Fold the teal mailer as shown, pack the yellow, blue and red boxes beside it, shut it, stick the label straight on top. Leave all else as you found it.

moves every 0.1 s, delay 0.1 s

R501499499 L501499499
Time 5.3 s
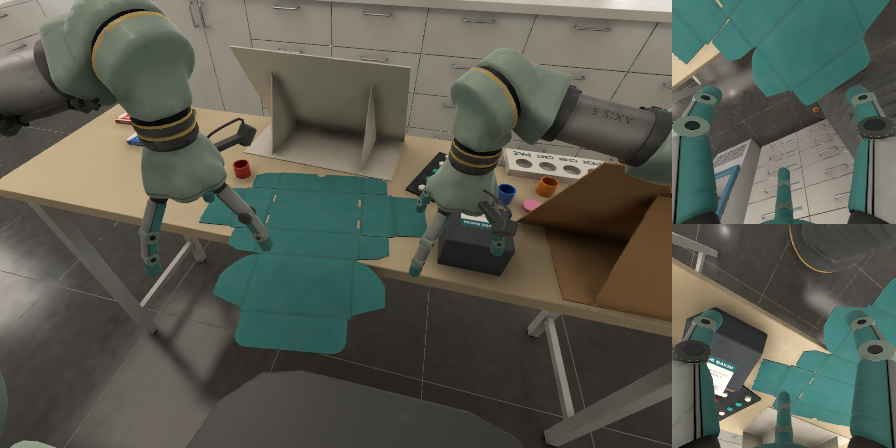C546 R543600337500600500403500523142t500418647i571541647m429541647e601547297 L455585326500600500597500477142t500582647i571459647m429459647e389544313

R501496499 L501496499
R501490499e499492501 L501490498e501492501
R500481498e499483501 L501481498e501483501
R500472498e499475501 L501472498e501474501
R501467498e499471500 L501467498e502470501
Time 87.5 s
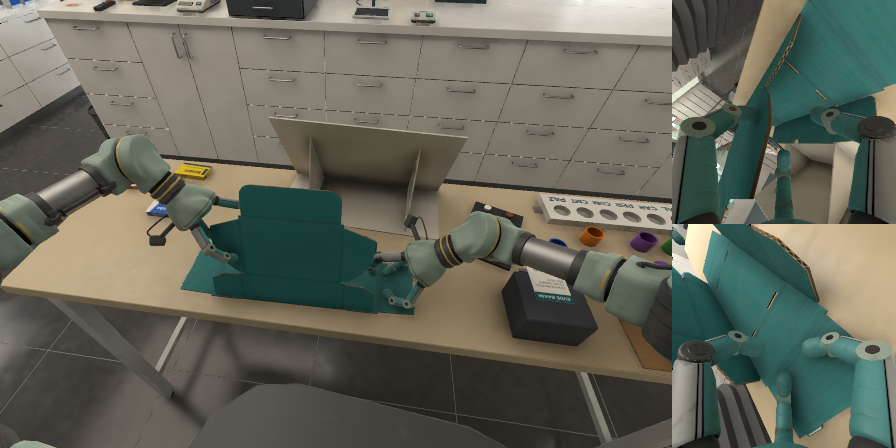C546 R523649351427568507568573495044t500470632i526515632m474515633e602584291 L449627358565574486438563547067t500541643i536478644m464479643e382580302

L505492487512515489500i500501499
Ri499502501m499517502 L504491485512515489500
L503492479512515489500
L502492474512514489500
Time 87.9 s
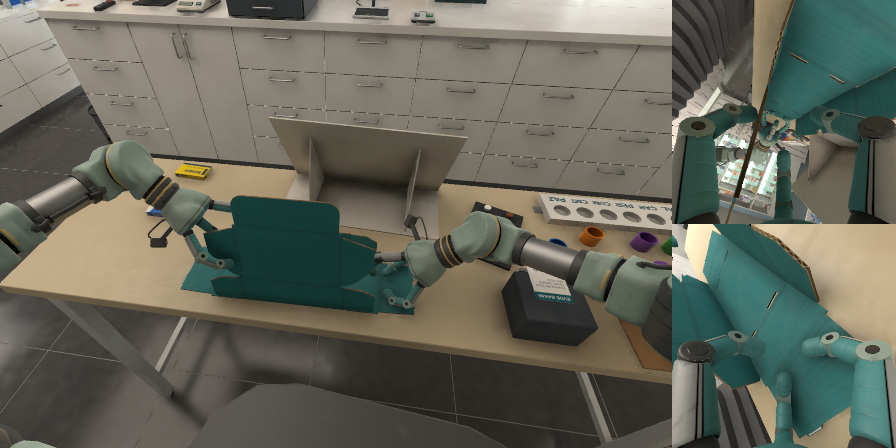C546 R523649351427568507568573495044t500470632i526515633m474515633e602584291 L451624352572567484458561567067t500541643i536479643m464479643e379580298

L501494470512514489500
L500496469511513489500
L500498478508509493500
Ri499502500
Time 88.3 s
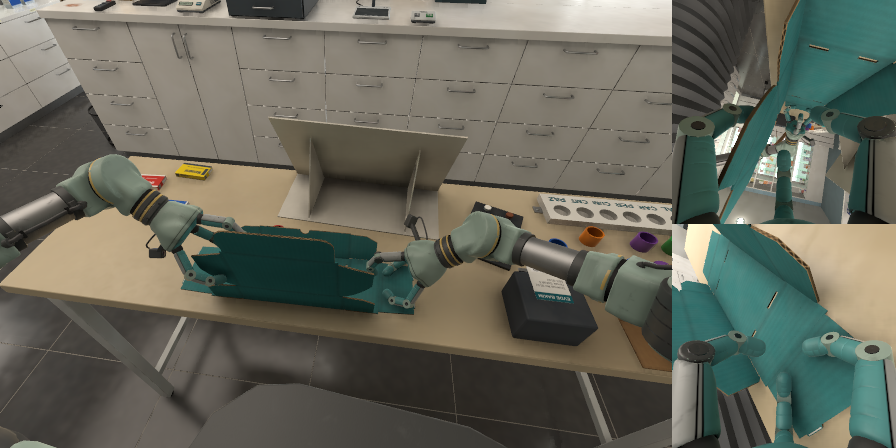C546 R523649351427568507568573495044t500470632i526515633m474515633e602584291 L451622342577561481477555580066t500541643i536479643m464479643e374579291

L502499497
hold
hold
hold
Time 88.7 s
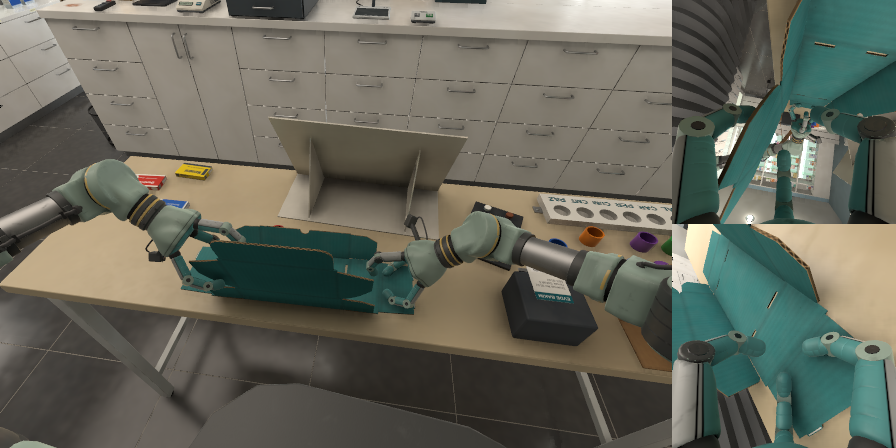C546 R523649351427568507568573495044t500470632i526515633m474515633e602584291 L451622342577560481477555581066t500541643i536479643m464479643e374579291

hold
L501499499
Ri499502500
L501498498
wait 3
R501499496 L489490503
R501489496 L478481506
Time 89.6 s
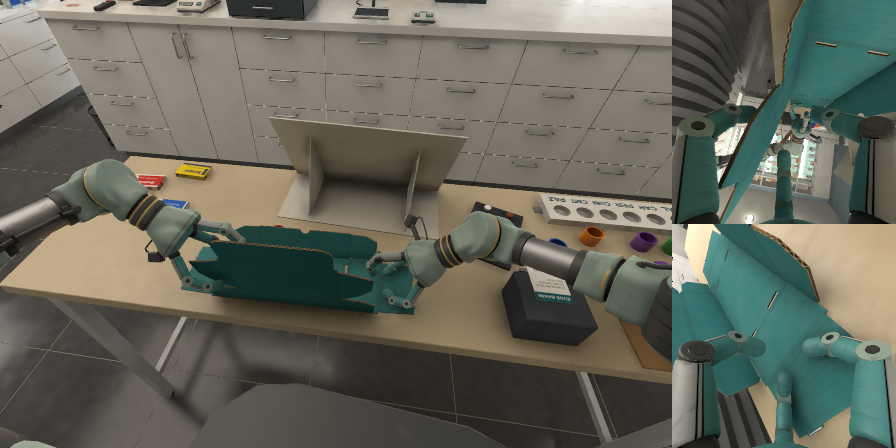C546 R523649351427568507568573495044t500470632i526515633m474515633e602584291 L451622341577560481477555581066t500541643i536479643m464479643e373579291

R501487496 L469474508
R502491497i501499500m498510500 L470474506
Ri501498500m498503500 L479481503
Rm499498499 L490490500
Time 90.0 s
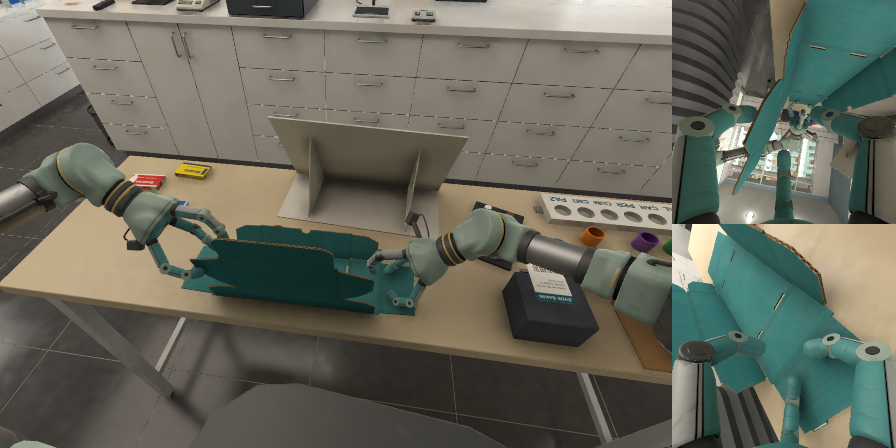C546 R523646349427568507567574496051t500470632i526516633m474530634e604583289 L440614343577560481477555581067t500541643i536479643m464479643e370573288

Rm500491499
Rm501487499
Rm501490499
Rm501493499
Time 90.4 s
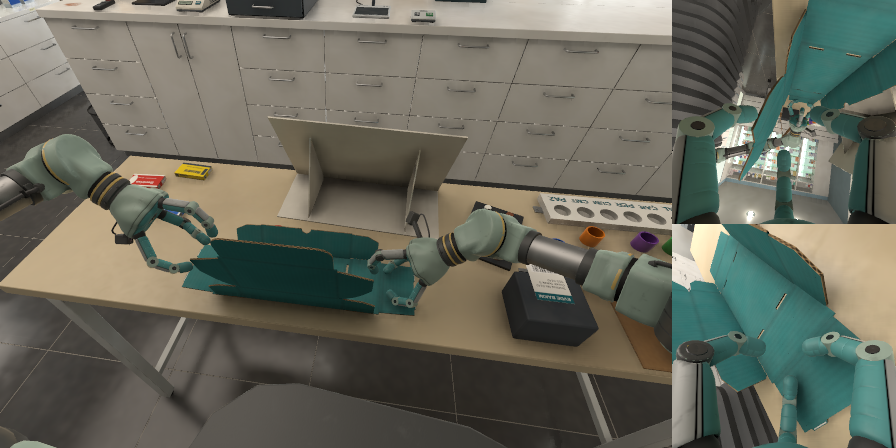C546 R523646349426567508567574496047t500470632i526515633m473520634e604583289 L439613344577560481477555581067t500541643i536479643m464479643e370573288

hold
R501498498
R502498498 L501498497
hold
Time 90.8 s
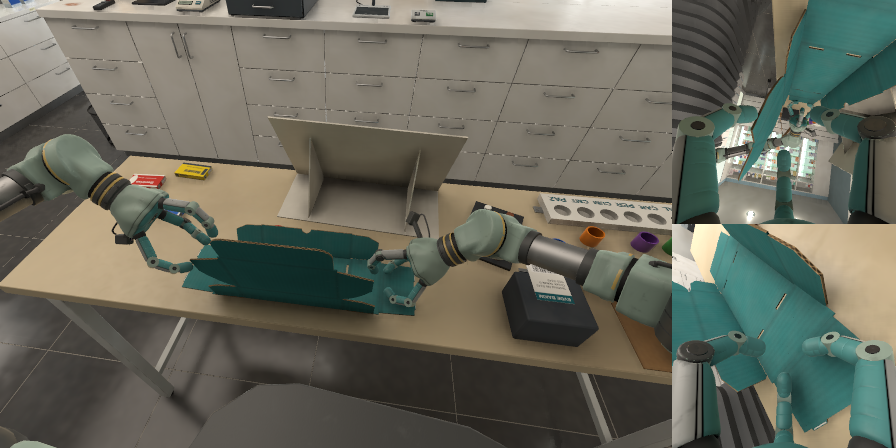C546 R523646349426567508567574496045t500470632i526515633m474515633e604583289 L439613344577560481477555581067t500541643i536479643m464479643e370573288

hold
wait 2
R500500498 L501500499
Re495497502 Le503500503
Re493495502 Le504496503
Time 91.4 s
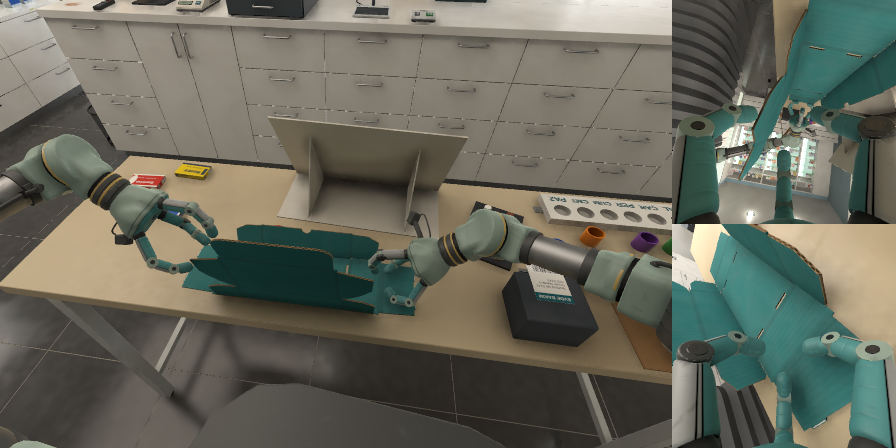C546 R523646349426567508567574496045t500470632i526515633m474515633e604583289 L439613344577560481477555581067t500541643i536479643m464479643e370573288

Re491493501 Le504491503
Re490494500 Le505489503
Re489494500 Le505488503
Re489493500 Le505489503
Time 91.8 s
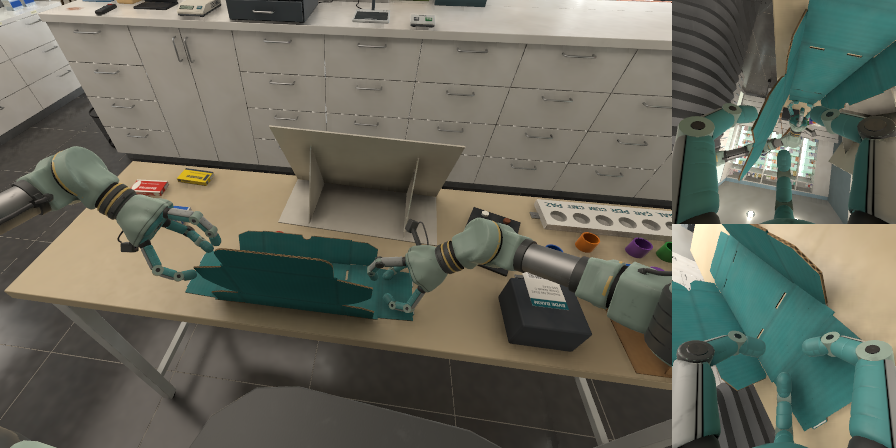C546 R523653349426567508567574496045t500470632i526515633m474515633e602587289 L439620344577560481478555581067t500541643i536479643m464479643e371576288

Re489494500 L501499498e505490503
R501499499e490495500 L501499498500500500500e505492503
Re492496500 Le504494503
hold
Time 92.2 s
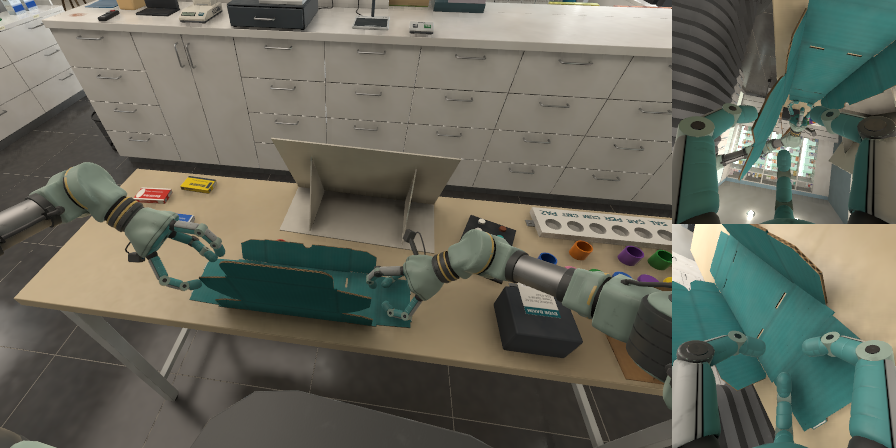C546 R523660349426567508567574496045t500470632i526515633m474515633e600591289 L439627344577560481478555581067t500541643i536479643m464479643e372579288

hold
hold
hold
hold
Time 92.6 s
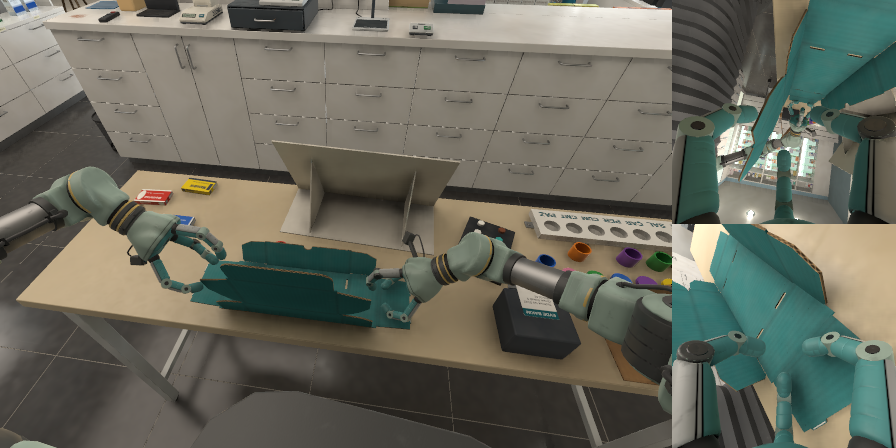C546 R523661349426567508567574496045t500470632i526515633m474515633e599592289 L439627344577560481478555581067t500541643i536479643m464479643e372579288

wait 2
R502498498 L502498498 B500501500
R503498497 L503498497 B501502501
R505498495 L505498496 B502503501
R506498494 L506498496 B502505502
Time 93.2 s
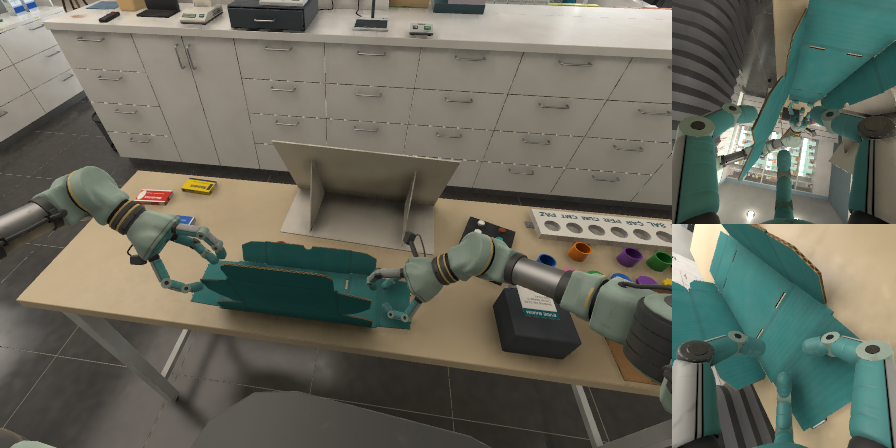C546 R524660349426567508567574496045t500470632i526515633m474515633e600591289 L439627343577560481478555581067t500541643i536479643m464479643e372579289

R509498493500501500500 L509498496500501500500 B503506502
R510498492 L510499495 B504507503
R512498491 L512499493 B504508504
R514499490500501500500 L515499492500501500500 B504510504
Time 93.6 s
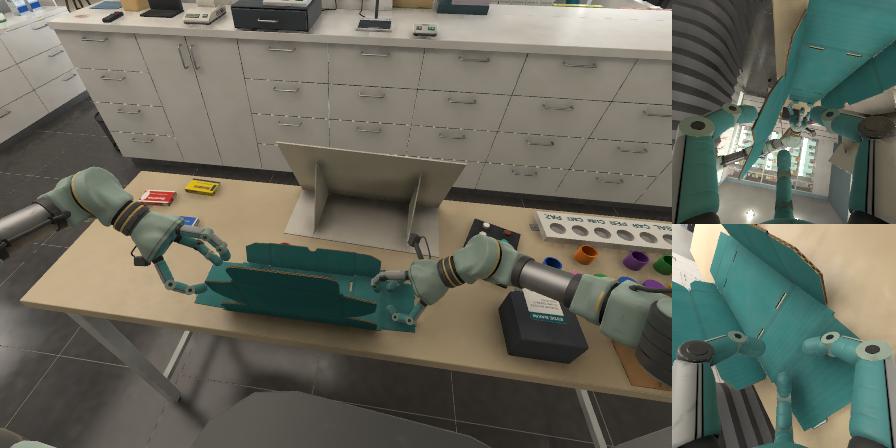C546 R527660347426567508567574495045t500470632i526515633m474515633e603591287 L442627342577560480478555581067t500541643i536479643m464479643e372580289

R515499489 L516498491 B505511504
R516498488500501500500 L517498491500501500500 B506512505
R518498487500501500500 L517498491500501500500 B506512506
R519498486 L519498491500502500500 B507513506
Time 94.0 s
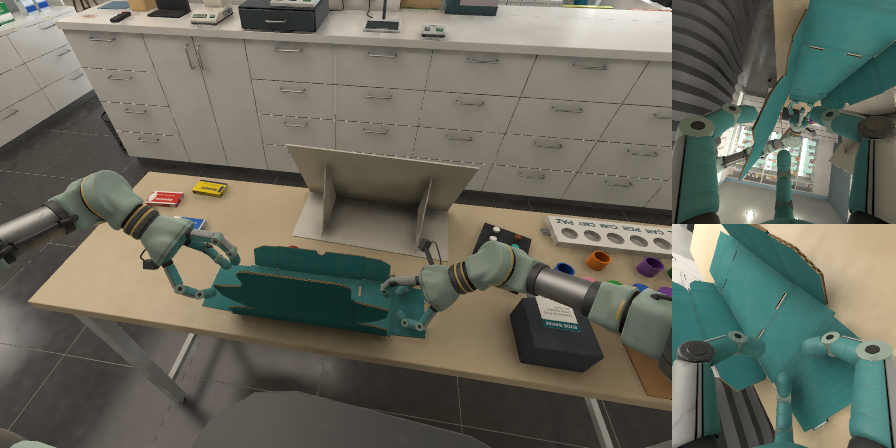C546 R532660344427567509567574495045t500470632i526515633m474515633e608590283 L448627340577560479479555581067t500541643i536479643m464479643e372581289

R521499485500502500500 L520498489 B507514506
R521499485 L521499489 B507515506
R521499484 L521499488500501500500 B507515506
R521498483500501500500 L521498488500502500500 B507515506
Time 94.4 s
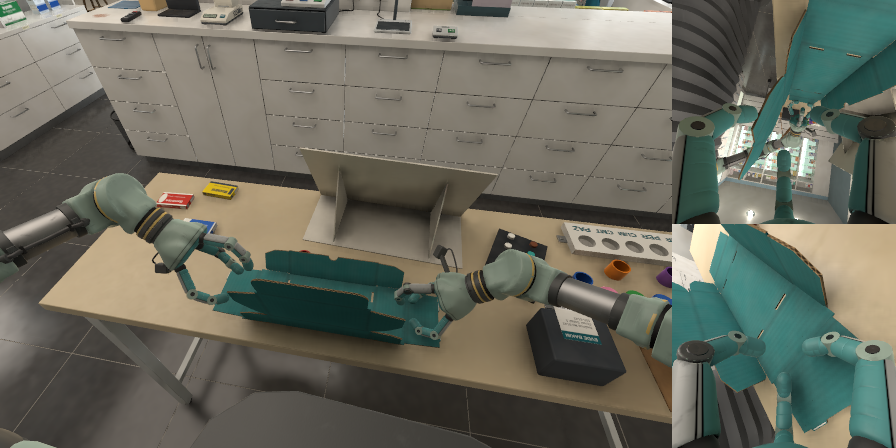C546 R539661339427567511567574493045t500470632i526515633m474515633e614590277 L455627336577560478480555581067t500541643i536479643m464479643e373582289

R522498483500502500500 L522498488 B508515506
R522499483 L523498488500502500500 B508516507
R522499484500502501500 L523499488 B508516507
R521499483 L522499488501502500500 B507516506
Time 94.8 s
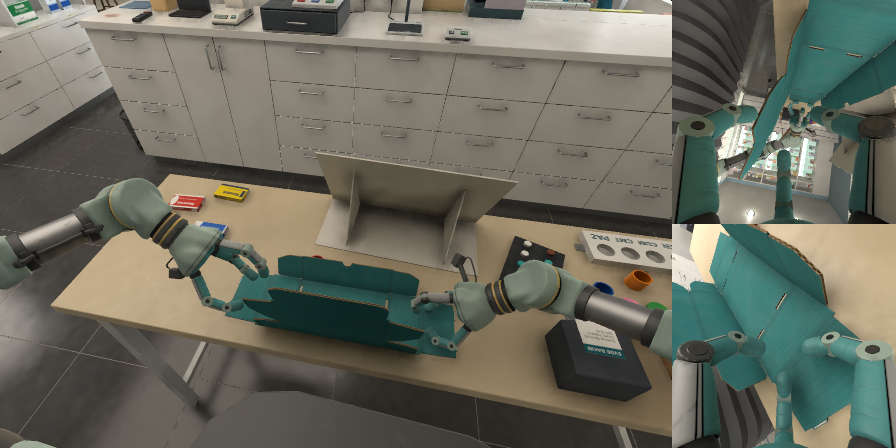C546 R547660333427567512567574492045t500470632i526515633m474515633e620589271 L462627332576560476482555582067t500541643i536479643m464479643e374585291

R521498483 L521499488 B507515506
R521498483500501500500 L521498487 B507515506
R520498484 L520498488500501500500 B507514506
R519499484500502500500 L519498489 B507514506
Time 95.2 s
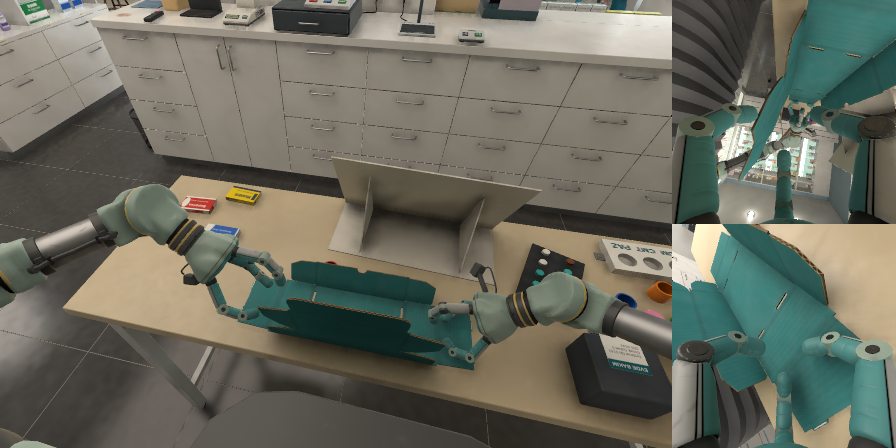C546 R555660328427567513566574491045t500470632i526515633m474515633e626588264 L470627329576560475484554582067t500541643i536479643m464479643e377587292

R518499485 L518499490500502500500 B507513506
R517499486 L517499490 B506512505
R515499487500501500500 L516499490 B505511505
R515499487 L515498490500501500500 B505511504
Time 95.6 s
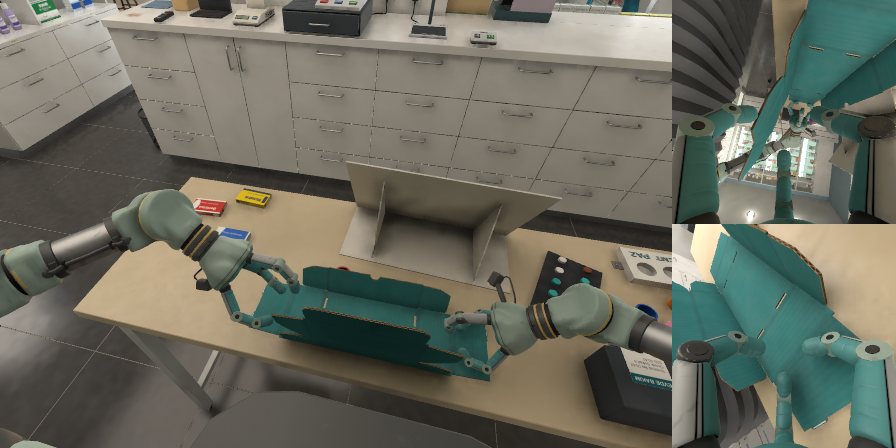C546 R561660323427567515566574490045t500470632i526515633m474515633e629587257 L476627325575560473485555582067t500541643i536479643m464479643e379589294

R513499488500501500500 L513498490 B505510504
R511498490 L511498492 B504508503
R509498492500501500500 L509499494500501500500 B503507503
R508498493 L508498495 B503506502
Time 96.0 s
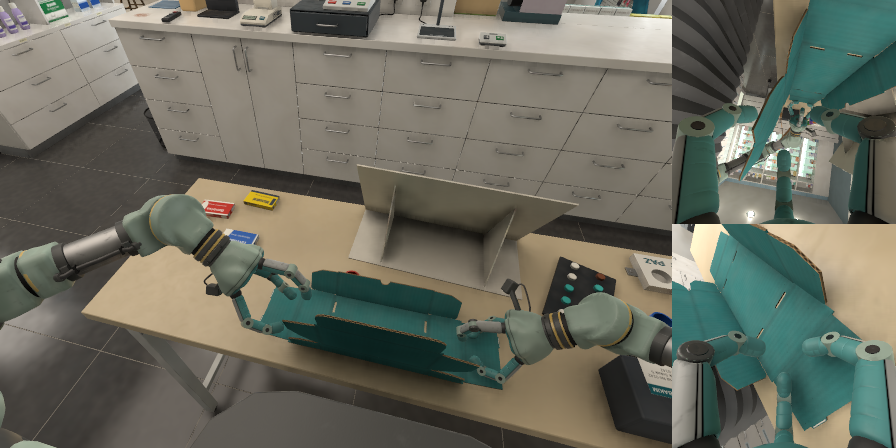C546 R565660319427567515566574489045t500470632i526515633m474515633e632586253 L481627322575560473486555582067t500541643i536479643m464479643e381591295

R506499494 L507498495 B502504502
R504499496 L505499496 B502503502
hold
R502499498
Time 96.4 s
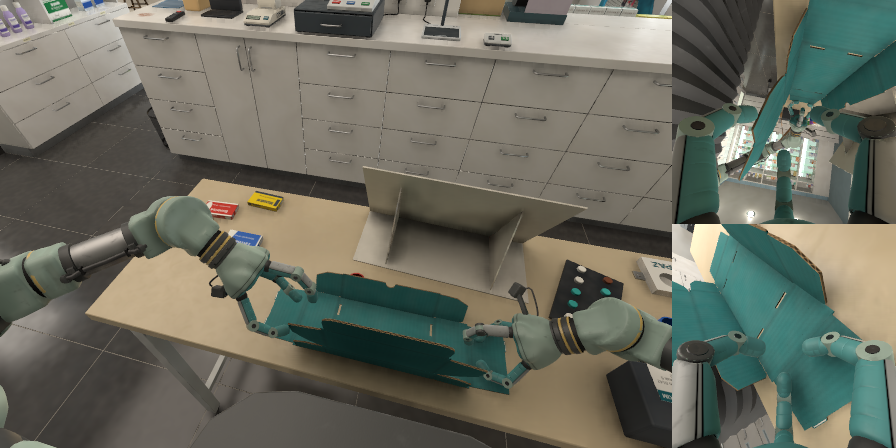C546 R567660318428567516566574489045t500470632i526515633m474515633e633585251 L483627321575560472487555583067t500541643i536479643m464479643e382592296

hold
hold
R499498497495506499500 L494492519503501505500t500495496i492504490m507504490
R498498496491512499500 L489487538506502511500t500489490i489506489m511506489
